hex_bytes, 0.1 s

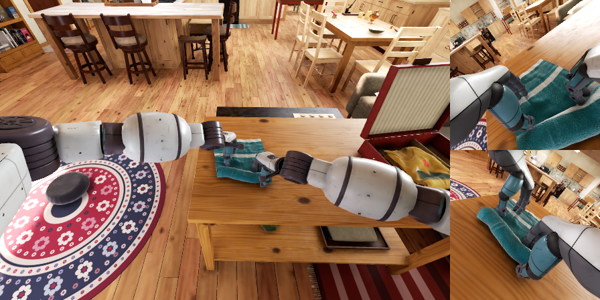R 145 642 486, -9 99 7, -21 -9 97, 49, tips 21 24 154, 30 93 155, 6 93 155. L 21 626 585, 9 100 1, -23 3 -97, 56, tips 21 -20 153, 30 -96 155, 6 -96 155. Base. Head 0 45. Camera 1448, 0 71 71, 100 0 0

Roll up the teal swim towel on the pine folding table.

8007F07FE800800800BFF80082A8008007D58008007D680080080080080080080088A800800800800800800800800800800800800800800
